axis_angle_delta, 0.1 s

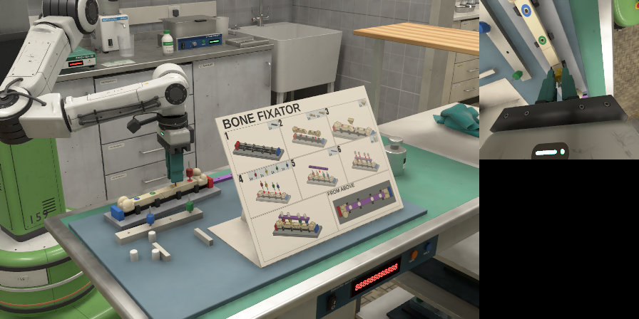R 679 17 82, 0 0 -100, -93 36 0, 15. Base. Camera 1583 -734 599, -63 68 -38, 73 68 0

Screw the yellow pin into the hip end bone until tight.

position: 0.0 0.0 0.0; rotation: 0.01 0.00 -1.00 0.9; gripper: 2.7
base: 0.0 0.0 0.0
